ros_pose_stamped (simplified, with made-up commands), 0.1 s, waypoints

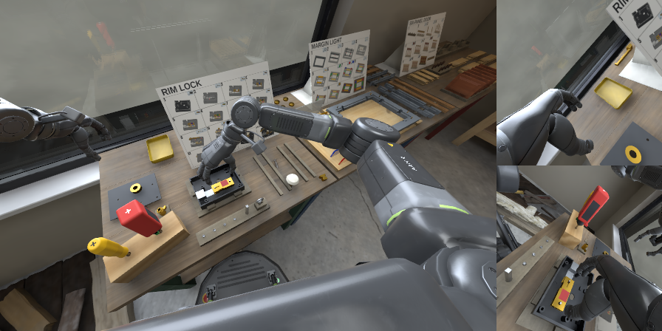R 399 11 97, -2 -1 -100, -29 96 -1, 66, tips 15 6 125, 24 88 126, 6 88 125, -10 40 66, -22 39 60. L 522 353 170, 0 -1 -100, -100 1 0, 66, tips 15 -6 124, 23 -87 125, 7 -87 125, -10 -40 66, -21 -39 59. Base. Head -11 51. Camera 101 -13 557, 56 -13 -82, -20 -98 2
right_pose: {position: {x: 0.3995, y: 0.0113, z: 0.0970}, orientation: {x: 0.144, y: -0.989, z: 0.005, w: 0.010}}
right_gripper: {position: 0.0665}
right_thumb: {thumb_x: 0.0153, thumb_y: 0.0062, thumb_z: 0.1246}
right_index: {index_x: 0.0236, index_y: 0.0878, index_z: 0.1255}
right_middle: {middle_x: 0.0063, middle_y: 0.0875, middle_z: 0.1255}
right_ring: {ring_x: -0.0100, ring_y: 0.0404, ring_z: 0.0660}
right_little: {little_x: -0.0216, little_y: 0.0392, little_z: 0.0599}
left_pose: {position: {x: 0.5223, y: 0.3532, z: 0.1700}, orientation: {x: 0.704, y: -0.710, z: 0.002, w: 0.002}}
left_gripper: {position: 0.0661}
left_thumb: {thumb_x: 0.0149, thumb_y: -0.0061, thumb_z: 0.1245}
left_index: {index_x: 0.0235, index_y: -0.0869, index_z: 0.1252}
left_middle: {middle_x: 0.0067, middle_y: -0.0874, middle_z: 0.1252}
left_ring: {ring_x: -0.0098, ring_y: -0.0399, ring_z: 0.0660}
left_little: {little_x: -0.0213, little_y: -0.0389, little_z: 0.0592}
base: {forward: 0.0000, left: 0.0000, turn_left: 0.000}
head: {pan: -0.200, tilt: 0.885}

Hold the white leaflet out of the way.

right_pose: {position: {x: 0.3998, y: 0.0117, z: 0.1060}, orientation: {x: 0.144, y: -0.990, z: -0.001, w: 0.002}}
right_thumb: {thumb_x: 0.0154, thumb_y: 0.0053, thumb_z: 0.1245}
right_index: {index_x: 0.0238, index_y: 0.0876, index_z: 0.1255}
right_middle: {middle_x: 0.0063, middle_y: 0.0877, middle_z: 0.1255}
right_ring: {ring_x: -0.0098, ring_y: 0.0404, ring_z: 0.0651}
right_little: {little_x: -0.0214, little_y: 0.0392, little_z: 0.0600}
left_pose: {position: {x: 0.5220, y: 0.3529, z: 0.1701}, orientation: {x: 0.700, y: -0.714, z: 0.003, w: 0.004}}
left_gripper: {position: 0.0660}
left_thumb: {thumb_x: 0.0149, thumb_y: -0.0062, thumb_z: 0.1245}
left_index: {index_x: 0.0235, index_y: -0.0873, index_z: 0.1251}
left_middle: {middle_x: 0.0066, middle_y: -0.0870, middle_z: 0.1253}
left_ring: {ring_x: -0.0099, ring_y: -0.0398, ring_z: 0.0661}
left_little: {little_x: -0.0211, little_y: -0.0389, little_z: 0.0593}
base: {forward: -0.0001, left: -0.0001, turn_left: -0.001}
head: {pan: -0.196, tilt: 0.885}
